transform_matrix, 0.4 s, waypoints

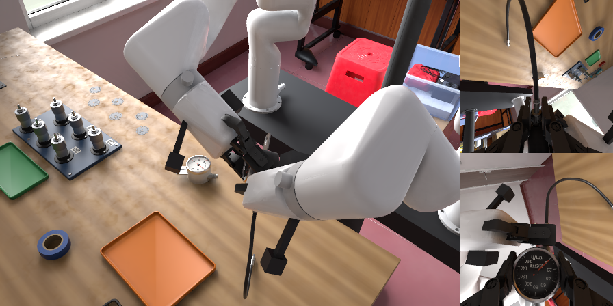R 538 57 268, -7 88 -48, -19 -48 -85, 58. L 558 95 235, -13 -63 -77, 67 -62 39, 15. Camera 881 355 730, -51 -52 -69, -71 70 0
right matrix: 0.979 -0.192 -0.074 0.538 -0.028 -0.482 0.876 0.057 -0.204 -0.855 -0.477 0.268; gripper: 0.058
left matrix: 0.727 0.674 -0.134 0.558 0.464 -0.625 -0.628 0.095 -0.507 0.394 -0.767 0.235; gripper: 0.015

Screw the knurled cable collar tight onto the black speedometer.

right matrix: 0.917 -0.397 0.025 0.538 -0.123 -0.222 0.967 0.050 -0.378 -0.890 -0.253 0.262; gripper: 0.049
left matrix: 0.729 0.679 0.093 0.555 0.464 -0.389 -0.795 0.098 -0.503 0.623 -0.599 0.234; gripper: 0.000
